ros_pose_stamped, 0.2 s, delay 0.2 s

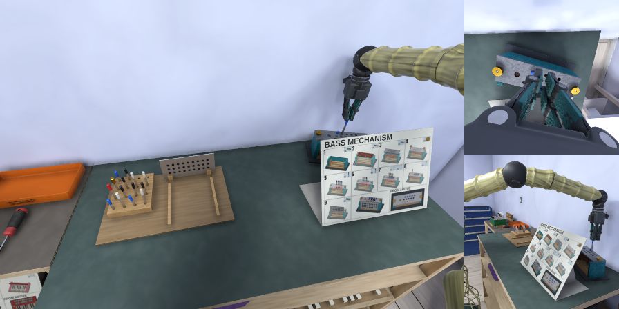R 916 -581 201, -4 -3 -100, -23 -97 4, 9. Base. Head -5 41. Camera 135 -9 693, 75 -7 -65, -9 -100 0
pose: {position: {x: 0.9165, y: -0.5810, z: 0.2007}, orientation: {x: 0.993, y: -0.115, z: -0.017, w: 0.019}}
gripper: {position: 0.0090}
base: {forward: 0.0000, left: 0.0000, turn_left: 0.000}
head: {pan: -0.091, tilt: 0.712}

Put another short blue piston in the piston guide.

pose: {position: {x: 0.9168, y: -0.5814, z: 0.1531}, orientation: {x: 0.993, y: -0.115, z: -0.017, w: 0.023}}
gripper: {position: 0.0081}
